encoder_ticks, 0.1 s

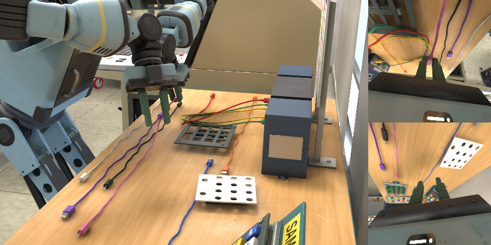R joints 138 71 -120 128 -118 90 -67, 443 -414 177, 29 -41 -87, 82 57 1, 31. L joints 120 -3 -111 103 -88 98 4, 365 26 101, 9 49 -87, -98 18 0, 15. Torso joints 424. Base. Camera 756 -1400 528, -23 92 -33, 97 25 0
3615,2860,680,3507,710,3071,1289,31,3409,2017,787,3217,1050,3164,2092,15,424,0,0,2048

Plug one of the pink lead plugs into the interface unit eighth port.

3616,2860,680,3508,710,3071,1290,31,3432,2020,791,3213,1017,3161,1981,0,424,0,0,2048
